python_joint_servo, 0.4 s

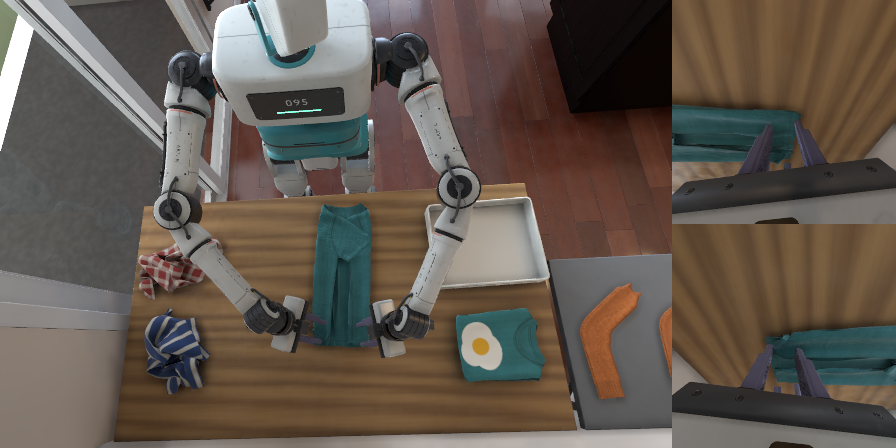R joints 76 12 -94 52 -81 56 -38, 612 -7 841, 12 39 -91, -96 29 0, 40. L joints 80 21 -102 47 -64 59 -63, 623 118 841, 7 -40 -91, 99 17 0, 40. Torso joints 402. Base. Camera 635 114 1899, -30 -6 -95, 3 100 -7
right.servo_j([1.330, 0.206, -1.647, 0.902, -1.419, 0.975, -0.667])
right.gripper.move(0.040)
left.servo_j([1.388, 0.362, -1.775, 0.820, -1.122, 1.033, -1.095])
left.gripper.move(0.040)
torso.move(0.402)
base.move(0.000, 0.000, 0.000)

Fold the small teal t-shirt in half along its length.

right.servo_j([1.307, 0.202, -1.654, 0.898, -1.427, 0.954, -0.670])
left.servo_j([1.362, 0.347, -1.771, 0.788, -1.122, 1.023, -1.120])
